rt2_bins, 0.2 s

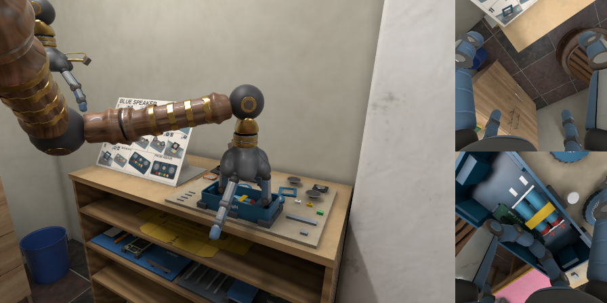R 544 -367 24, 1 0 -100, -20 -98 0, 0, tips 0 -8 161, 140 0 162, 0 8 161, -146 0 158. L 608 297 262, 0 0 -100, 0 -100 0, 195, tips 0 110 179, 110 0 179, 0 -110 179, -110 0 179. Camera -52 -509 373, 91 29 -29, 30 -95 1

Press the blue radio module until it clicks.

0 128 128 120 128 129 128 255 128 139 120 125 127 132 128 112 114 132 128 132 128 128 128 128 128 128 0 128 128 128 128 128 128 128 128 128 128 128 128
